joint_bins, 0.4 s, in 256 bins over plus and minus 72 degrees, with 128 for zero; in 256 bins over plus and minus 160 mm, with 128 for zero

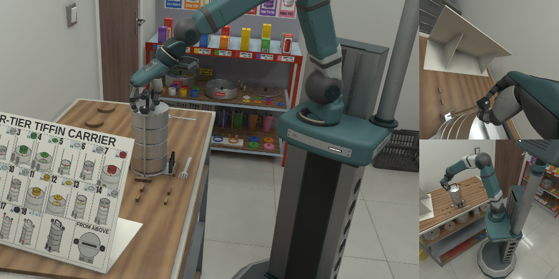R joints 38 14 108 20 -10, 502 -336 1145, -4 -10 -99, 87 -50 1, 18, tips 15 23 124, 15 70 125, 6 43 74. Torso joints 701. Base. Camera 1325 459 1620, -74 -51 -45, -59 80 6

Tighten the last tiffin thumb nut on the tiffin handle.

126 126 134 118 93 30 128 131 128 128 124 128 128 128 128 128 128 128 128
